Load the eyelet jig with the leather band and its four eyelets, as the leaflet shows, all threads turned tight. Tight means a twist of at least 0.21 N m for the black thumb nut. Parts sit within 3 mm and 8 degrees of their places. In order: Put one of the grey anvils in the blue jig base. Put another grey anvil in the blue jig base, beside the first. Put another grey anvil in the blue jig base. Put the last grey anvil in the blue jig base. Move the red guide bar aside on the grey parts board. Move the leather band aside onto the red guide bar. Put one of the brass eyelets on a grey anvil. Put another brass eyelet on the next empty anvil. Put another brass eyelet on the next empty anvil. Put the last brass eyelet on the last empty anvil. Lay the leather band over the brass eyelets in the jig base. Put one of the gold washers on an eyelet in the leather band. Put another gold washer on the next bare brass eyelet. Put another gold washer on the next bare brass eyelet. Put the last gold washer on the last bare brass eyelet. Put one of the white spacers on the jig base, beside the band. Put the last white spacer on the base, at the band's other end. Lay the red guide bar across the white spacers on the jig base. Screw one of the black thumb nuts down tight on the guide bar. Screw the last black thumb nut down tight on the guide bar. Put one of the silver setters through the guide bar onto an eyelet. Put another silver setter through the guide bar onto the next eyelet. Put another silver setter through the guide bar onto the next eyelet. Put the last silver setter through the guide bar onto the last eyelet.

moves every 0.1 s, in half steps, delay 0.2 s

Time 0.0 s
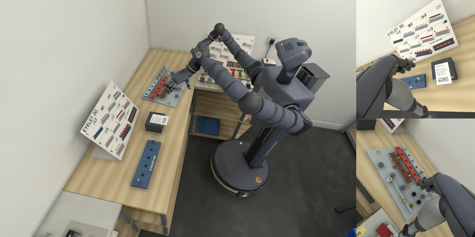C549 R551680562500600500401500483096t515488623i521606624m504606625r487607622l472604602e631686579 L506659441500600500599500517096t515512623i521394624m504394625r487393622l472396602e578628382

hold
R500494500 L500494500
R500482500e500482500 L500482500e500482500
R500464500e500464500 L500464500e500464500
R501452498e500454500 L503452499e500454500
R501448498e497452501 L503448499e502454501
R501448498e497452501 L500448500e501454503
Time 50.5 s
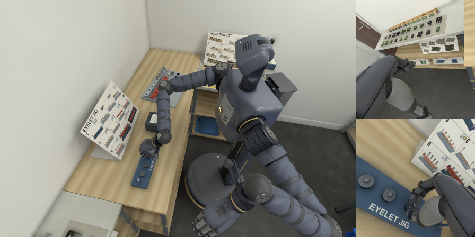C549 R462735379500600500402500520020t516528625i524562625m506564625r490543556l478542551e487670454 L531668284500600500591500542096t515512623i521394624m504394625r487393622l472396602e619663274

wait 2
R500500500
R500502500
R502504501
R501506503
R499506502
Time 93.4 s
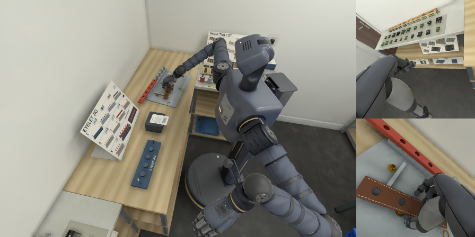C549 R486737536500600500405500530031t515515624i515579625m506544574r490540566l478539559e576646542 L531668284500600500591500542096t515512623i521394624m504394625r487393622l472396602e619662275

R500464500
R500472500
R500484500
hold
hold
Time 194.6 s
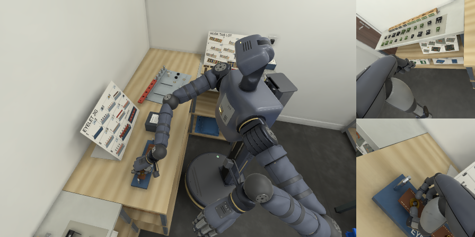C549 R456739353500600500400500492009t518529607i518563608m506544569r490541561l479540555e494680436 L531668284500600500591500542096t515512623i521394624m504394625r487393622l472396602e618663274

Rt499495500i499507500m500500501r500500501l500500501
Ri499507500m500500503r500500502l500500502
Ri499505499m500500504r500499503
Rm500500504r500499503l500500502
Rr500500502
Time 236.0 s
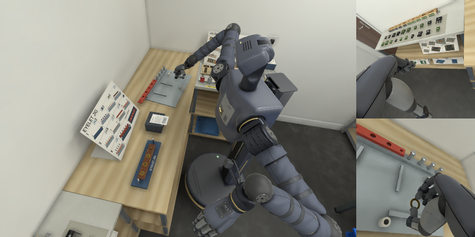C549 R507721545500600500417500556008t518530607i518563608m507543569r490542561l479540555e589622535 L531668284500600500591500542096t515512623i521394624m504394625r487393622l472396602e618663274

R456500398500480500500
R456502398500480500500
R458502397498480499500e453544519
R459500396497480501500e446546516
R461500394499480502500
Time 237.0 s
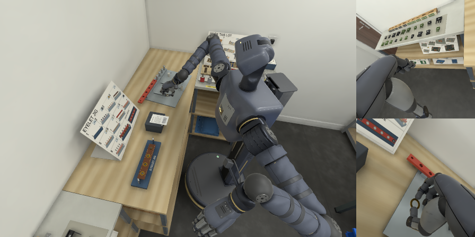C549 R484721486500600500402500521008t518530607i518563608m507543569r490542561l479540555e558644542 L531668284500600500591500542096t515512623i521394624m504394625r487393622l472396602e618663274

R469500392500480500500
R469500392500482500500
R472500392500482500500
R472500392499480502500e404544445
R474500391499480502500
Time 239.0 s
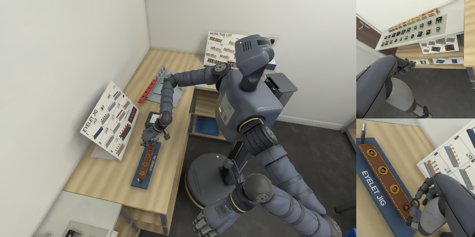C549 R464729393500600500404500472009t518529607i518563608m507543569r490542561l479540555e493679482 L531668284500600500591500542096t515512623i521394624m504394625r487393622l472396602e618663274

R501512503
R499524504
R499530504
R499526502
R502522501
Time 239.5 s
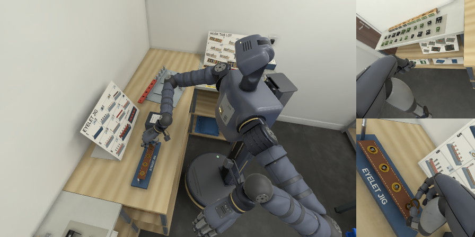C549 R464734394500600500404500472009t518529607i518563608m507543569r490542561l479540555e494681482 L531668284500600500591500542096t515512623i521394624m504394625r487393622l472396602e618663274

R502516501
R500508500
hold
hold
hold
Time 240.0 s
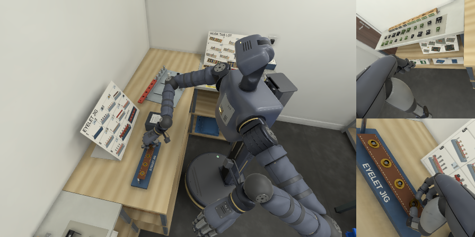C549 R464737394500600500404500472009t518529607i518563608m507543569r490542561l479540555e495683482 L531668284500600500591500542096t515512623i521394624m504394625r487393622l472396602e618663274

R500502500
R500504500
R500506500
R500506500
R500506500
R502506501
hold
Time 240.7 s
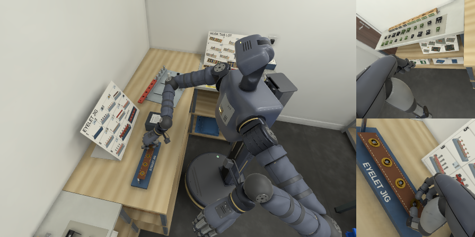C549 R464738394500600500404500472009t518529607i518563608m507543569r490542561l479540555e495683482 L531668284500600500591500542096t515512623i521394624m504394625r487393622l472396602e618663274

R500500500
hold
Rt499501499
hold
Rt500501500i500499500
Rt500499500i500501500
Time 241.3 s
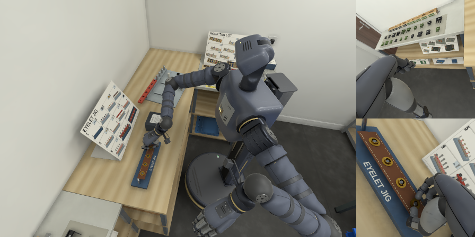C549 R464739394500600500404500472009t518529607i518563608m507543569r490542561l479540555e496684482 L531668284500600500591500542096t515512623i521394624m504394625r487393622l472396602e618663274

Rt501497500i500502500
Rt500496501i499504500
Rt499496500i499505500m500500501r500500501l500500501
Rt499498500m500500502r500500502l500500502
Ri500503500
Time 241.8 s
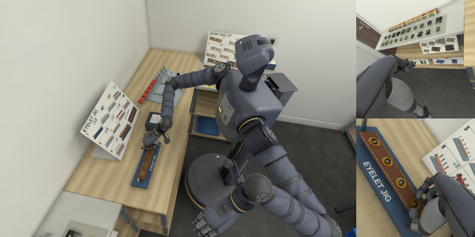C549 R464739394500600500404500472014t518526607i517566608m507543569r490542561l479540556e496684482 L531668284500600500591500542096t515512623i521394624m504394625r487393622l472396602e618663274

Rr500499501
Rm500500501
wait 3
R500498500
R500492500
R500480500r500500501l500499500e493484503
R500468500m500500502r500500502l500499501
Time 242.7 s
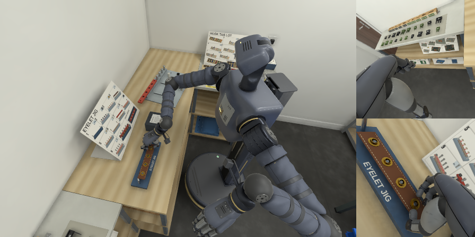C549 R464738394500600500404500472016t517525607i517569608m507543571r490541563l479540557e495683482 L531668284500600500591500542096t515512623i521394624m504394625r487393622l472396602e618663274

R500456500
R500448500i500499500m500500502r500500502l500500502
R500442500
R500438500
R500442500e487468501
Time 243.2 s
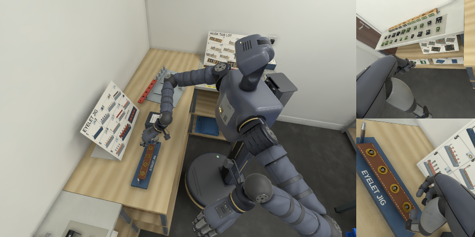C549 R464724394499600500404499472016t517525607i517568608m507543574r490540566l478539559e493678482 L531668284500600500591500542096t515512623i521394624m504394625r487393622l472396602e618663274

R500452500
R500472500
Rm500500501
hold
hold
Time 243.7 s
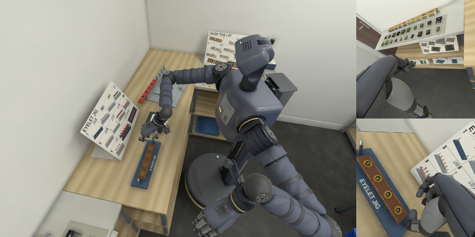C549 R464716394500600500404500472016t517525607i517568608m507543574r490540566l478539560e491673482 L531668284500600500591500542096t515512623i521394624m504394625r487393622l472396602e618663274

Rt500500501i500502502
Rt501494508i500509510m499501511
Rt500482516i501523517m498511532
Rt500471515i503531513m499540547
Rt500471508i506526505m501559538
Rt499480501i506514500m502545518
Rt498491499i504505499m501528502
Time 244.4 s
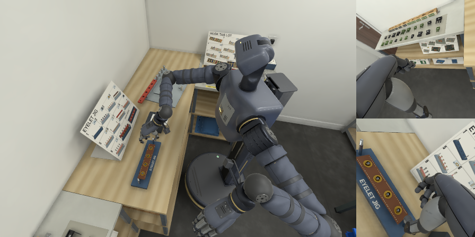C549 R464716394500600500404500472064t517502624i519597625m504565617r490540566l478539560e491673482 L531668284500600500591500542096t515512623i521394624m504394625r487393622l472396602e618663274

Rt498496499m500511499
hold
hold
R501488510t500508501i500494500m500490500
R500478522t500512501i500490500m500487500
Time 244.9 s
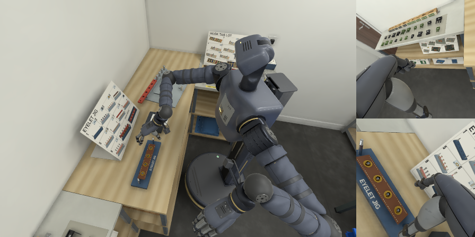C549 R464716394500600500404500472096t515488623i524602625m506606625r490540566l478539560e491673482 L531668284500600500591500542096t515512623i521394624m504394625r487393622l472396602e618663274

R500480543t500513501m500488500
R500492568501502498500t499513500i500491499m500488500
R501498588501506498500t499513500i500489500m500488500
R503500599500510500500t500513500i500488500m500488500e540486587
R506500605500514500500t500512500i500488500m500488500e548480590
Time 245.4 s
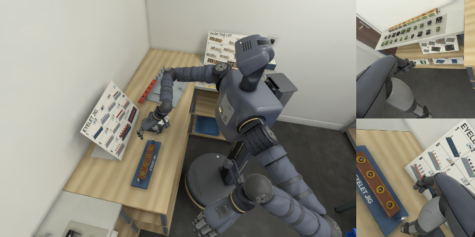C549 R464713405500600500404500473070t515504624i523589625m506589625r490540566l478539560e495670495 L531668284500600500591500542096t515512623i521394624m504394625r487393622l472396602e618663274

R508498609500516500500t500511500i500488500m500488500
R513500610500518500500t500509500i500495500m500495500
R516502609500518500500t500502500i500495500m500495500
R518500609501518498500t500502500i500497500
R521500608501518498500i500498500m500499500
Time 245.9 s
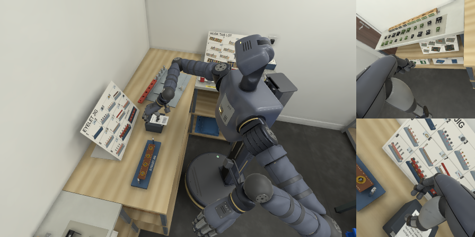C549 R467713433499600500401499487037t515521624i523573626m506573625r490540566l478539560e512666519 L531668284500600500591500542096t515512623i521394624m504394625r487393622l472396602e618663274

R524498608500520500500t500504499i500498499m500498499r500500498l501500498
R527500607500518500500t500501500i500499500m500499500r499500500l501500500
R531500605500518500500t500503500i500498500m500498500r500500499l500500499
R533500604501518498500t500501500i500500501m500500501r500500501l500500501
R538500605501518498500t500500501r500500501
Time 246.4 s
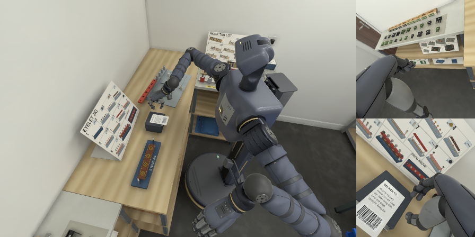C549 R474713465500600500400500505032t515523624i523570625m506570625r490540565l479539559e536655536 L531668284500600500591500542096t515512623i521394624m504394625r487393622l472396602e618663274

R541500604500518500500t500499500i500501500
R544500602500518500500e605444513
R547498599500518500500
R548498597500518500500
R552500598500520500500
